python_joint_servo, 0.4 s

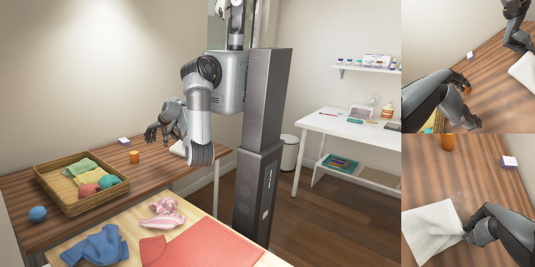R joints 41 35 -66 97 51 -79 30, 464 -74 795, -47 -32 -82, 67 48 -57, 0, tips 16 39 124, 24 53 126, 6 46 124, -13 48 121. L joints -27 26 -35 139 -19 -74 42, 362 171 884, 0 0 -100, -100 -9 0, 74, tips 16 -2 124, 28 -92 125, 6 -92 124, -17 -92 121. Torso joints 712. Base. Camera -560 910 1378, 61 -70 -36, -75 -66 2
right.servo_j([0.707, 0.617, -1.157, 1.689, 0.883, -1.385, 0.527])
right.gripper.move(0.000)
right.move_thumb(0.016, 0.039, 0.124)
right.move_index(0.024, 0.053, 0.126)
right.move_middle(0.006, 0.046, 0.124)
right.move_ring(-0.013, 0.048, 0.121)
left.servo_j([-0.472, 0.448, -0.611, 2.432, -0.328, -1.296, 0.733])
left.gripper.move(0.074)
left.move_thumb(0.016, -0.002, 0.124)
left.move_index(0.028, -0.092, 0.125)
left.move_middle(0.006, -0.092, 0.124)
left.move_ring(-0.017, -0.092, 0.121)
torso.move(0.712)
base.move(0.000, 0.000, 0.000)

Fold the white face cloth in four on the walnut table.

right.servo_j([0.703, 0.588, -1.152, 1.624, 0.884, -1.386, 0.576])
right.move_thumb(0.018, 0.054, 0.120)
right.move_index(0.023, 0.043, 0.122)
right.move_middle(0.006, 0.044, 0.123)
left.move_thumb(0.017, -0.002, 0.124)
left.move_ring(-0.016, -0.092, 0.121)
